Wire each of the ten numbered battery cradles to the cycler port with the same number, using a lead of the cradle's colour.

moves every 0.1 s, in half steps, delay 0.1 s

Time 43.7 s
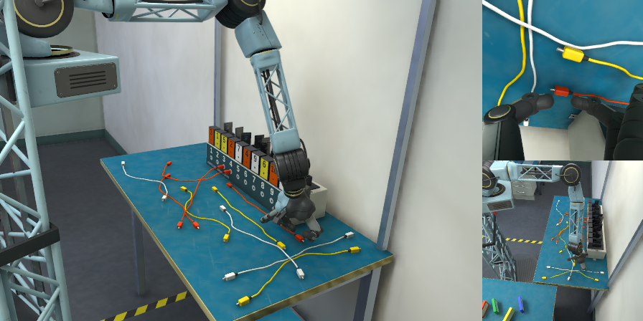C522 R546667518521594527430495571026t500474658i530625657m500523660r470625657e492497534

R500506500t500503500m500495500
Rt500498500m500499500
Rt500500499i500499501m500496498r500498502
Rt500502498i500495504m500494496r500494505
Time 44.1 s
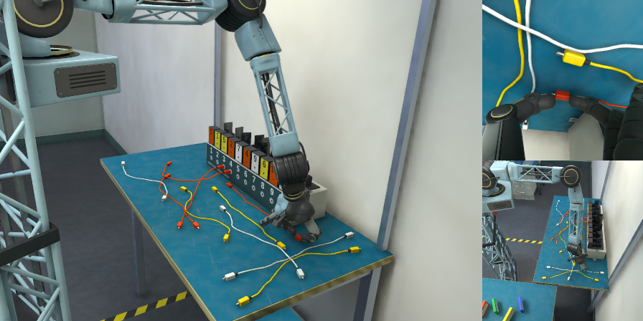C522 R545668518521594527429495571022t500476658i530625657m500521661r470625657e492500534

Rt500503498i500491508m500493496r500493506
Rr500492506
Rt500505498i500492506m500492497r500492506
Ri500492506r500492506
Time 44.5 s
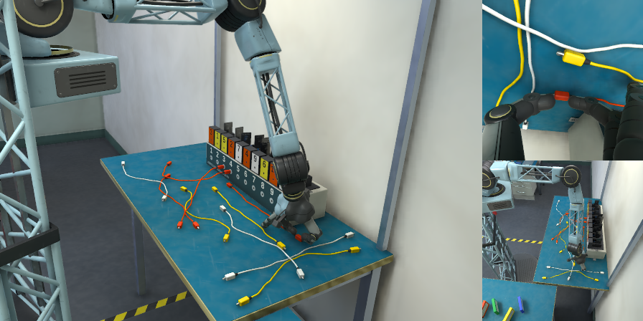C522 R545668518521594527429495571021t500475657i530617664m500520659r470617663e492500534

R500492500i500492506r500492505
R498480499500498500500i500492505r500492505
R489466492502492501500t500505498i500496503r500492505
R476458482502484501500r500492505
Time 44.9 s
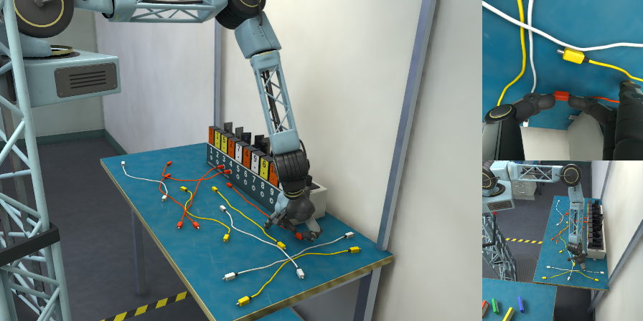C522 R545666518521594527429496570020t500476658i530607671m500519660r470607670e492498534

R464454471502476504500i500498501r500492505
R455454464504470505500i500500499r500494503
R445464457504466505500
R439476452505464506500e507492488
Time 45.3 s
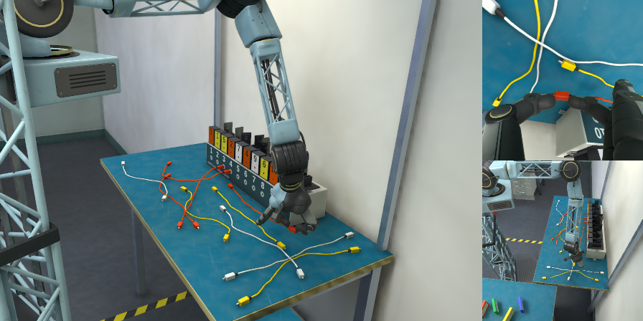C522 R537657512514594532418493556020t500476658i530602674m500519660r470599675e492491533

R437492451504464508500r500497501e508510489
R437508451502464507500e513524482
R440524453502466507500
R442538457502466507500
